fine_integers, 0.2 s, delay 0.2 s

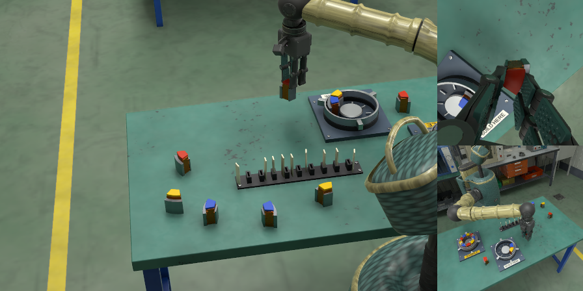R 850 -310 146, 0 0 -100, 100 0 0, 23. Base. Camera -492 737 1234, 68 -40 -61, -54 -84 -6
85020,-31005,14561,22249,22159,78,2251,0,0,0

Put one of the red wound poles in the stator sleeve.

81120,-41785,14830,25130,18932,48,0,-1,0,0
